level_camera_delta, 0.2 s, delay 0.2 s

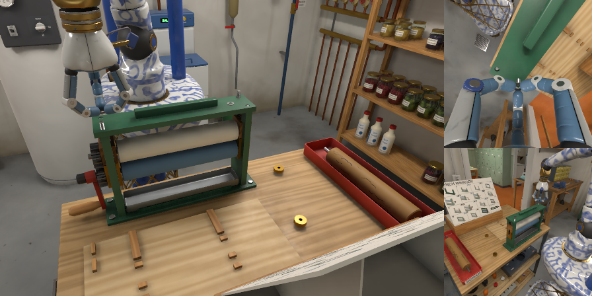R -219 251 502, 0 100 0, 40 0 -92, 10, tips 0 -13 132, 11 6 132, -12 7 132. Base. Camera 519, 1 54 84, 100 -2 0

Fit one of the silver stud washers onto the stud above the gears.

R497500494499483500490t500502499i496499498m503499498 B500500500
